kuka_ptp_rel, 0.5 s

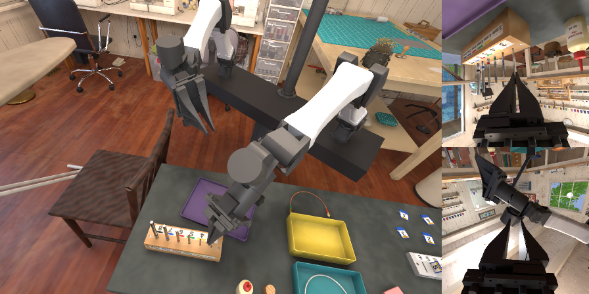R joints 24 42 78 -23 37 6, 554 76 226, 22 97 -7, -95 23 20, 17. L joints 7 49 69 9 94 3, 689 235 92, 80 -3 -60, 3 100 -1, 2. Camera 821 329 547, -55 -43 -72, -69 72 9

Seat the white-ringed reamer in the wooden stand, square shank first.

L: PTP_REL {A1 -0.01, A2 0.38, A3 0.81, A4 -1.20, A5 0.14, A6 0.53}
L: GRIP(0.0)
